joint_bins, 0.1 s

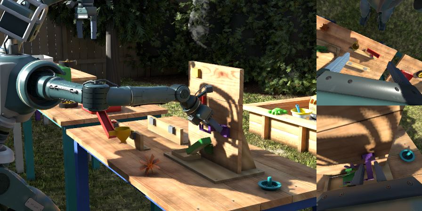R joints 83 86 -85 80 -94 39 5, 537 -618 178, 73 -13 -67, -17 -99 1, 28. L joints 155 3 -115 67 -24 104 -124, 353 -6 498, 0 0 -100, 0 100 0, 110. Torso joints 262. Base. Camera -640 -1830 594, 59 78 -19, 80 -60 -1

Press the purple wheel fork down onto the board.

128 130 129 131 127 129 129 65 128 128 128 128 128 128 128 255 128 128 128 128
